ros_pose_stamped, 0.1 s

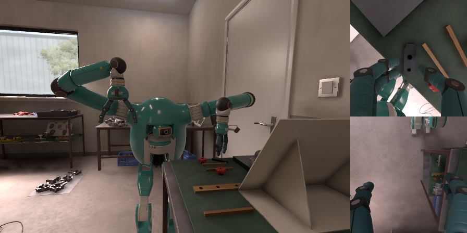R 369 -199 1083, 0 0 -100, 0 100 0, 126, tips 0 -75 146, 12 74 147, -12 74 147. L 370 288 923, -1 -2 -100, 75 -66 1, 33, tips 0 26 145, 12 -25 147, -12 -25 147. Base. Camera 1124 -63 1178, -98 15 -10, 15 99 2
right_pose: {position: {x: 0.3693, y: -0.1991, z: 1.0834}, orientation: {x: 0.000, y: -1.000, z: 0.000, w: 0.000}}
right_gripper: {position: 0.1261}
right_thumb: {thumb_x: 0.0000, thumb_y: -0.0749, thumb_z: 0.1456}
right_index: {index_x: 0.0115, index_y: 0.0736, index_z: 0.1467}
right_middle: {middle_x: -0.0115, middle_y: 0.0736, middle_z: 0.1467}
left_pose: {position: {x: 0.3696, y: 0.2876, z: 0.9234}, orientation: {x: 0.910, y: 0.415, z: -0.007, w: 0.006}}
left_gripper: {position: 0.0334}
left_thumb: {thumb_x: 0.0000, thumb_y: 0.0259, thumb_z: 0.1452}
left_index: {index_x: 0.0115, index_y: -0.0246, index_z: 0.1466}
left_middle: {middle_x: -0.0115, middle_y: -0.0247, middle_z: 0.1465}
base: {forward: 0.0000, left: 0.0000, turn_left: 0.000}

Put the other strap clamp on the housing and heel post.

right_pose: {position: {x: 0.3692, y: -0.1990, z: 1.0834}, orientation: {x: 0.000, y: -1.000, z: 0.000, w: 0.000}}
left_pose: {position: {x: 0.3732, y: 0.2878, z: 0.9054}, orientation: {x: 0.910, y: 0.414, z: -0.007, w: 0.006}}
left_gripper: {position: 0.0335}
left_thumb: {thumb_x: 0.0000, thumb_y: 0.0252, thumb_z: 0.1451}
left_index: {index_x: 0.0115, index_y: -0.0242, index_z: 0.1466}
left_middle: {middle_x: -0.0115, middle_y: -0.0243, middle_z: 0.1465}
